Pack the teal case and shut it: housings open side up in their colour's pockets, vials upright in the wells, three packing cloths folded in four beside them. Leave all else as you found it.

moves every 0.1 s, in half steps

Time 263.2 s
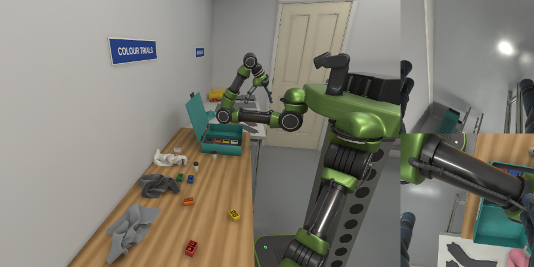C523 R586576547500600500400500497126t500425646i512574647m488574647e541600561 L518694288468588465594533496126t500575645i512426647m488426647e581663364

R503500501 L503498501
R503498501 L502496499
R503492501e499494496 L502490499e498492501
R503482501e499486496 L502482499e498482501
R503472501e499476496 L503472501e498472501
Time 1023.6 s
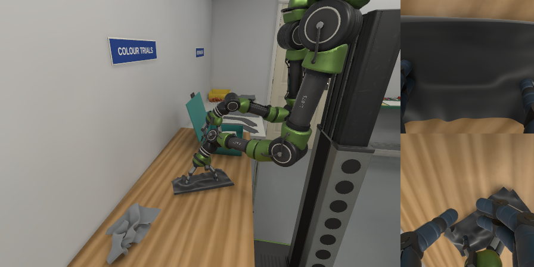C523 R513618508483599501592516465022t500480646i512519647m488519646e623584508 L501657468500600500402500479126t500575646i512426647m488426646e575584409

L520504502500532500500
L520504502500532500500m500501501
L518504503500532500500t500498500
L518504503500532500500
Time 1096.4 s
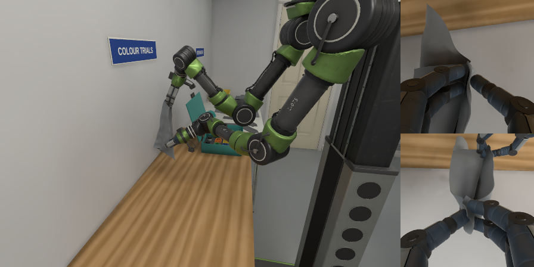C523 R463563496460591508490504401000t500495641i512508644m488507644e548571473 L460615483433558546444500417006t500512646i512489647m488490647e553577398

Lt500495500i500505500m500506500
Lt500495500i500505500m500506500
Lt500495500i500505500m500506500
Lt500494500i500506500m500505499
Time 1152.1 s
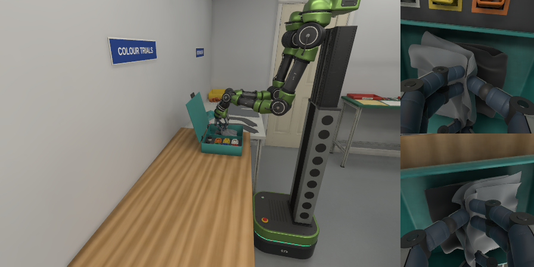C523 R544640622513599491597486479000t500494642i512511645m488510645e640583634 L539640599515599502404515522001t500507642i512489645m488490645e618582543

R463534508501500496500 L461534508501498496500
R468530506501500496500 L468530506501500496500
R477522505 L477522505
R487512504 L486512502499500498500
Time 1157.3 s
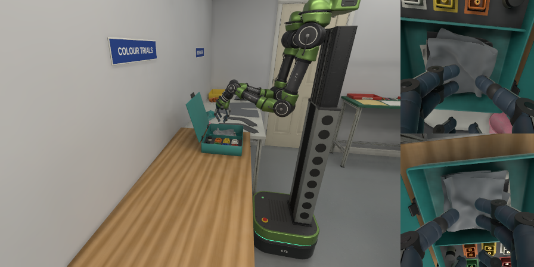C523 R545622622499600495598500478019t500481646i512518647m488517647e647584634 L540622599501600505402500522019t500519646i512482647m488482647e623584539

R555476487 L555476487
R545482490 L545482490
R527490493 L528490495
R514496498
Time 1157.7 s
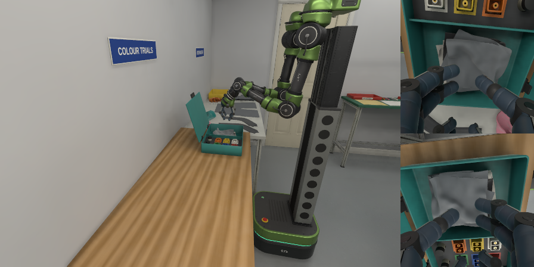C523 R553618620499600495598500478019t500481646i512518647m488517647e653585635 L548618597501600505402500522019t500519646i512482647m488482647e628584536

R504498499
hold
L502498499
hold
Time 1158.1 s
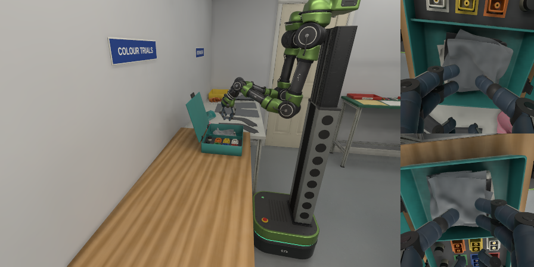C523 R554618620499600495598500478019t500481646i512518647m488517647e654585635 L548618597502600505402500522019t500519646i512482647m488482647e628584536

hold
hold
hold
L501498497
hold
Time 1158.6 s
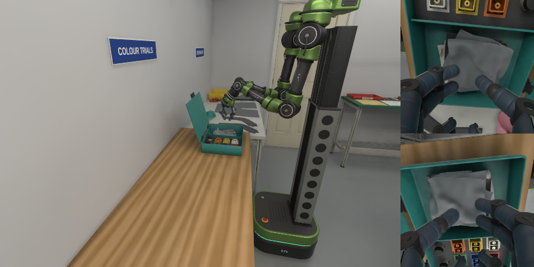C523 R554618620499600495598500478019t500481646i512518647m488517647e653585635 L549618597502600505402500522019t500519646i512482647m488482647e628584536

hold
hold
R499484496t500496500i500503500m500504500 L501496489501498502500
R496466493501502502500t500490500i500510500m500511500 L499492477503494501500
R490442488 L494488462503490503500
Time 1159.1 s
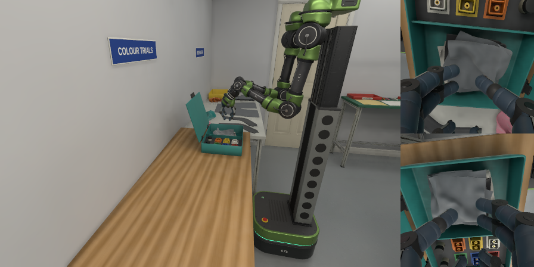C523 R553616620499600495598500478025t500478646i512520647m488520647e653585635 L548618596501600506402500521019t500519646i512482647m488482647e629585535

R487426485503502503500 L492484448505488503500
R484416484 L489482440505486503500
R482414483505502503500 L488480437505484503500
R478416484 L490482436505484503500
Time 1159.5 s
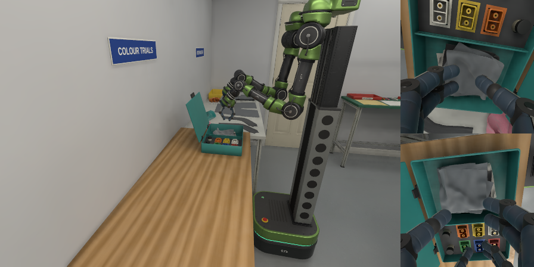C523 R551605618497600496597502477039t500471646i512527647m488528647e646584633 L546615588499600508401498514019t500519646i512482647m488482647e632585532

R476420483503502503500 L490482436505484503500
R474424483 L490482436505486503500
R471428482503502503500 L488482437505486503500
R470432484 L488482435503486503500
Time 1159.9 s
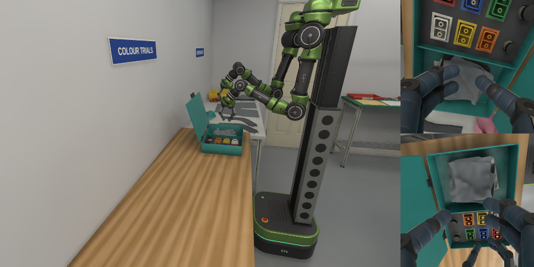C523 R545590615495600498597504476040t500471646i512528647m488528647e636581630 L544612576497599512400496504019t500519646i512482647m488482647e636585529

R469436483505502503500 L488484435503484503500
R467442483 L489484432503484503500
R465446484503502503500 L489486432506484505500
R465452484 L488484430508484504500
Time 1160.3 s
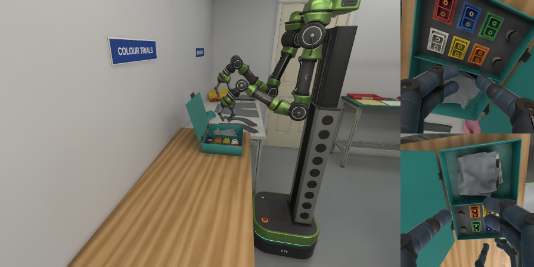C523 R540581612494600500597506475040t500471646i512528647m488528647e626578626 L542610566494599514400495496019t500519646i512482647m488482647e638585528

R464456484503500501500 L489486432509484503500
R462460485 L488486430511484503500
R458462486499498498500 L486486431514482504500
R455464485 L486486429514482504500
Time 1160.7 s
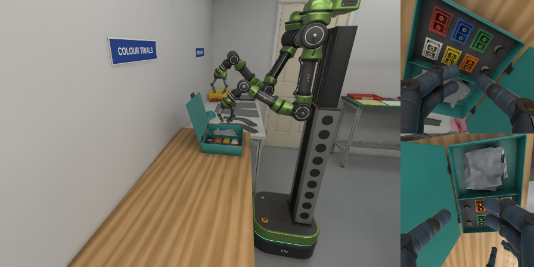C523 R532573609494600501597506475040t500471646i512528647m488528647e617573623 L539607552490597520401494484019t500519646i512482647m488482647e641585528

R453466485499500496500 L488486428516482503500
R451466484 L487486426516482503500
R447466485499498498500 L487488426516480503500
R445468484499498498500 L486488425516480503500
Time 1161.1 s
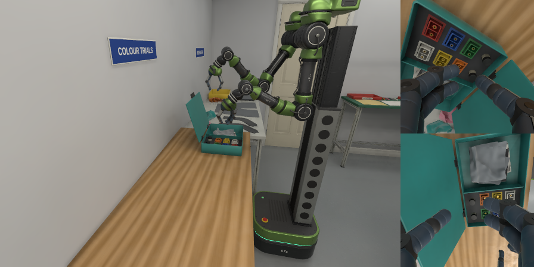C523 R523567606496600501597504476040t500471646i512528647m488528647e607566620 L536605540486595529404494473019t500519646i512482647m488482647e641585529

R441470485499498498500 L488488424516480503500
R438474484 L488488424516482503500
R436476485499498498500 L486488425516482503500
R434478485 L486488425516482503500
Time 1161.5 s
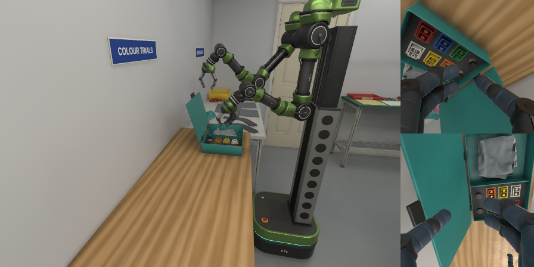C523 R513563603498600501597502477040t500471646i512528647m488528647e598558618 L533603527481591536408496462019t500519646i512482647m488482647e639585529

R433480486499498498500 L488490422516480503500
R430484485 L488490422516480503500
R433486486497498499500 L486490423516480503500
R441490487 L489492434513484502500
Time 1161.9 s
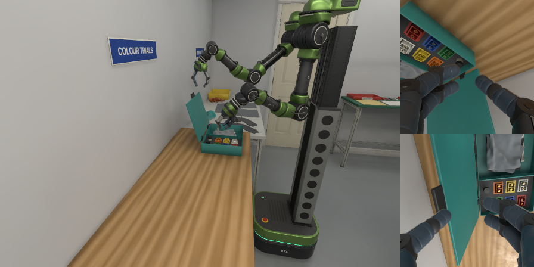C523 R502560601500600501597501478040t500471646i512528647m488528647e589548616 L530602515475587542412498452019t500519646i512482647m488482647e635585528

R455494491 L492492448509488501500
R473496496 L497496472
hold
hold
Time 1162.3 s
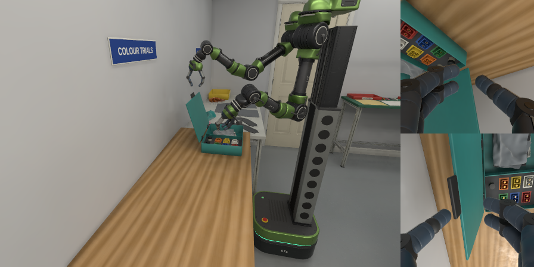C523 R494560599500600500598500478040t500471646i512528647m488528647e586543616 L528601507472585545415500447019t500519646i512482647m488482647e632585526

R505498503500500500500
hold
L503498501
hold
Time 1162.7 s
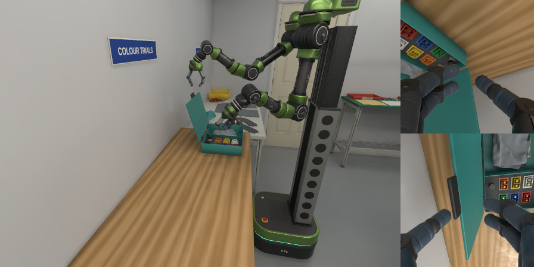C523 R494560599500600500598500478040t500471646i512528647m488528647e586543616 L529601507472585545415500447019t500519646i512482647m488482647e632585526

hold
R503498503 L501498504
hold
hold
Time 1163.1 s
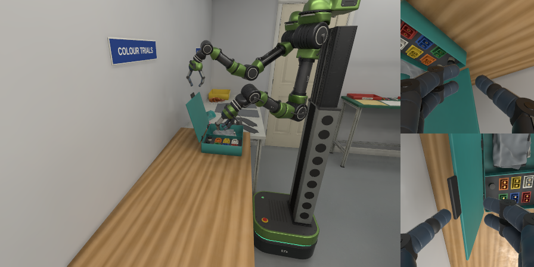C523 R494560599500600500598500478040t500471646i512528647m488528647e586543616 L528601507472585545415500447019t500519646i512482647m488482647e632585526

hold
hold
R499504503499500498500t500506500i500494500m500494500
R492508502
R485516505498500494500
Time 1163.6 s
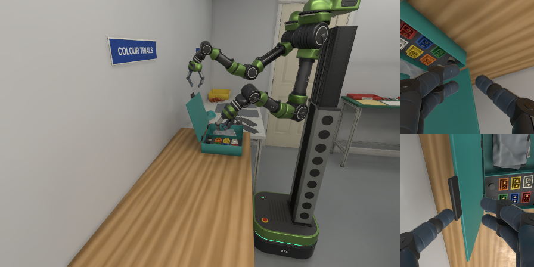C523 R493560599501600500598499478032t500475646i512524647m488525647e585542616 L528601507472585545415500447019t500519646i512482647m488482647e632585526

R477520505498500492500t500503499i500497499m500497499
R473524507497500490500t500508497i500494498m500494498
R474528504497500490500t500501500i500499500m500498500
R476530503498500492500
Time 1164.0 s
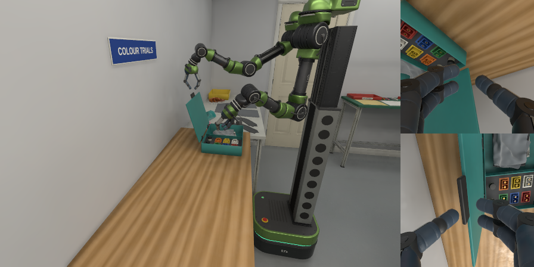C523 R488565600507600498597492478022t500481644i512520646m488520646e582537616 L528601507472585545415500447019t500519646i512482647m488482647e632585526

R482532502498500492500
R490534501498500492500
R500536500498500494500
R509538501499500496500
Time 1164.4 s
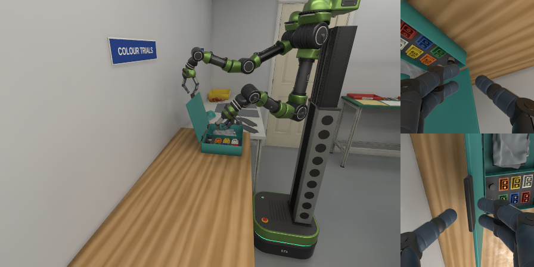C523 R486572600512599497597488478025t500478646i512521647m488521647e579532617 L528601507472585545415500447019t500519646i512482647m488482647e632585526

R513538500499500498500
R513532500499500498500
R513524500499500498500
R509512501
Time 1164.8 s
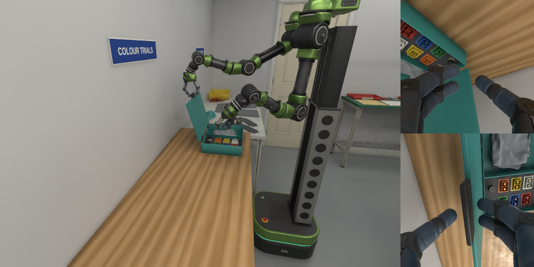C523 R487577599513599497597486478025t500478646i512521647m488521647e580535617 L528601507472585545415500447019t500519646i512482647m488482647e632585526

hold
hold
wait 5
R513496500501500502500t500501500i500499500m500499500
R521494500501500504500t500507498i500495499m500495499
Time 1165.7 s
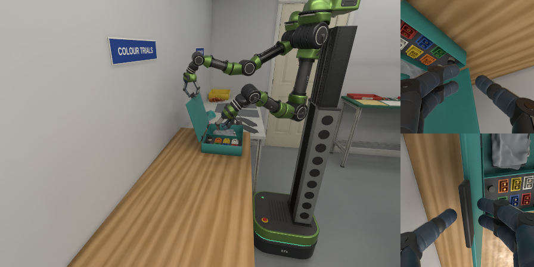C523 R488577599513599497597487478025t500478646i512521647m488521647e581536617 L528601507472585545415500447019t500519646i512482647m488482647e632585526

R534490495502500508500t500504500i500496500m500496500
R544486492501500510500t500505499i500496499m500496499
R551486490502500512500t500511496i500491497m500491497
R556488491502500512500t500516493i500488495m500488495
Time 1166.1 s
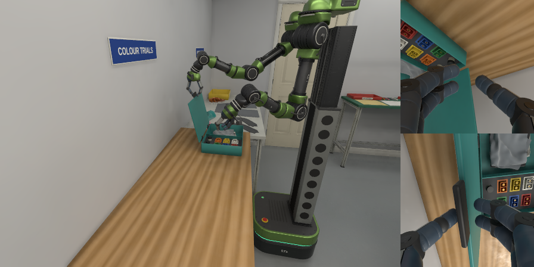C523 R494576598508600498597492478014t500484644i512516646m488516646e587545616 L528601507472585545415500447019t500519646i512482647m488482647e632585526

R556490493504500511500t500512495i500491497m500491497
R554492491504500511500t500493503i500504502m500504502
R554492491504500511500t500491504i500506503m500506503
R554494491502500512500t500490504i500506503m500506503
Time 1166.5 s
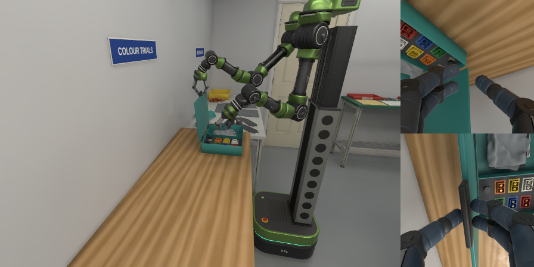C523 R502574596500600500598500478011t500485644i512514646m488514646e595554616 L528601507472585545415500447019t500519646i512482647m488482647e632585526

R554496491502500512500i500503501m500503501
R554498491504500511500t500497501
R554500491504500511500i500499500m500499500
R553500489504500511500t500501500
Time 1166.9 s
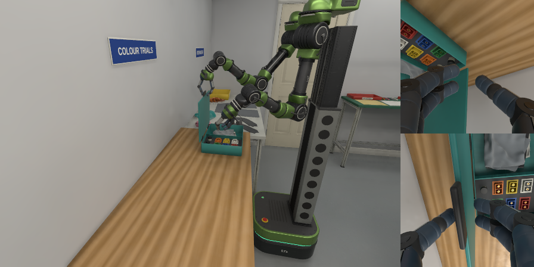C523 R511574594493600502597508478020t500479647i512517647m488517647e603562615 L528601507472585545415500447019t500519646i512482647m488482647e632585526

R553502489501500510500t500503499
R554504491501500510500
R554506491502500512500t500503499
R552506492504500511500
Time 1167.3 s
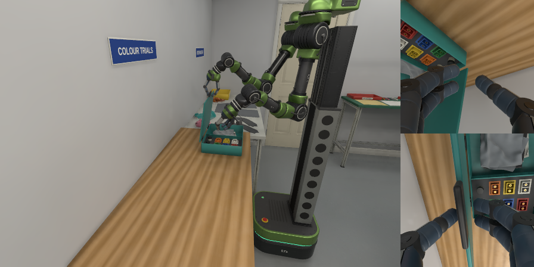C523 R518574593487599502597513478017t500481646i512516647m488516647e612568615 L528601507472585545415500447019t500519646i512482647m488482647e632585526

R551508490504500511500
R551510490504500511500
R551512490502500512500
R552514492502500512500
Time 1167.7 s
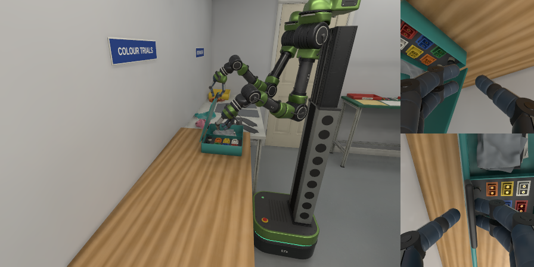C523 R528576590479598505595522479016t500483646i512516647m488516647e621574616 L528601507472585545415500447019t500519646i512482647m488482647e632585526

R550514492502500512500
R550516492504500511500
R550518492504500511500
R550520492504500511500
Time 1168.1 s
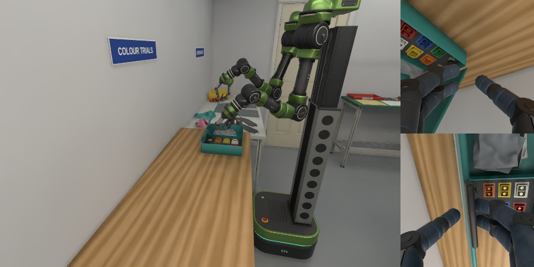C523 R536579589472596506593529479016t500483646i512516647m488516647e631578618 L528601507472585545415500447019t500519646i512482647m488482647e632585526

R549520491502500512500
R548522491502500512500
R546522492502500512500
R546526492504500511500
